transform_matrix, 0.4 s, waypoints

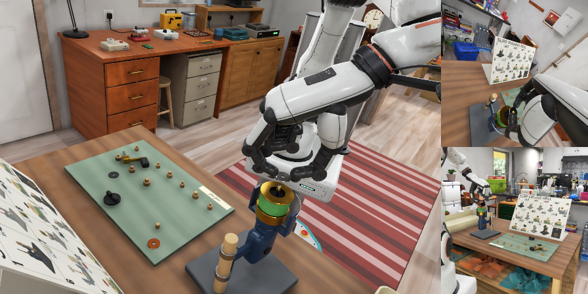R 608 56 236, 2 2 -100, 35 -94 -1, 7, tips 25 45 155, 25 84 157, 9 64 89, -15 61 80, -31 59 73. Base. Camera 1015 96 520, -79 -30 -53, -43 89 15
matrix: 0.937 0.348 0.017 0.608 0.348 -0.937 0.018 0.056 0.022 -0.011 -1.000 0.236; gripper: 0.007; thumb: 0.025 0.045 0.155; index: 0.025 0.084 0.157; middle: 0.009 0.064 0.089; ring: -0.015 0.061 0.080; little: -0.031 0.059 0.073
base: 0.000 0.000 0.000

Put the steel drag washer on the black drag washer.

matrix: 0.937 0.348 0.025 0.608 0.348 -0.937 0.022 0.056 0.032 -0.012 -0.999 0.224; gripper: 0.000; thumb: 0.025 0.052 0.152; index: 0.026 0.078 0.153; middle: 0.009 0.064 0.090; ring: -0.015 0.061 0.079; little: -0.030 0.059 0.072
